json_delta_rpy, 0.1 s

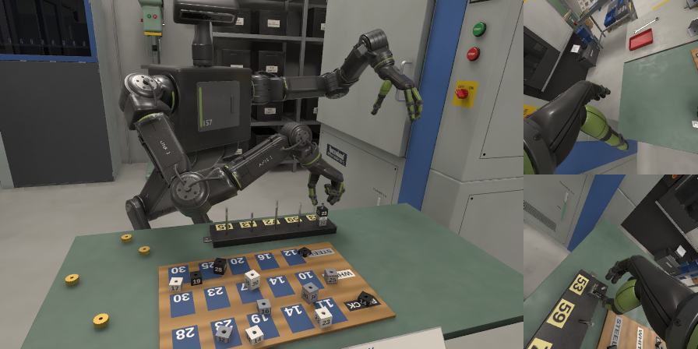R 431 109 102, 0 0 -100, 49 87 0, 34, tips 15 23 124, 24 71 125, 6 72 125, -10 40 66, -21 39 60. L 501 330 336, 0 0 -100, -100 0 0, 96, tips 15 12 123, 21 -106 124, 4 -106 125, -13 -107 122, -28 -104 102. Base. Camera 880 -625 480, -65 68 -34, 72 69 3

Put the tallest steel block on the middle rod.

{"right": {"position": {"x": 7.4, "y": -12.9, "z": 2.7}, "rotation": {"roll": 0.0, "pitch": 0.0, "yaw": -3.3}, "grip": 0.36}}
